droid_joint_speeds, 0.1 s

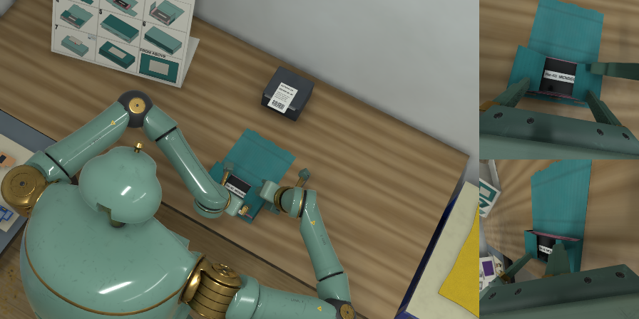R joints 48 63 -46 120 -114 68 17, 466 -192 49, 22 60 -77, 19 -80 -58, 0. L joints 107 -14 -111 101 -146 94 87, 417 -125 41, 49 -5 -87, -10 -99 -1, 109. Torso joints 239. Base. Camera -248 -385 1748, 41 15 -90, 46 -88 6

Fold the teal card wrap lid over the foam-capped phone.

[0.92, -0.37, -0.49, -0.65, -0.12, 1.03, -1.43, 1.00, 0.01, -0.01, -0.01, 0.01, 0.00, 0.02, 0.01, 0.07, 0.000, 0.000, 0.000, 0.00]
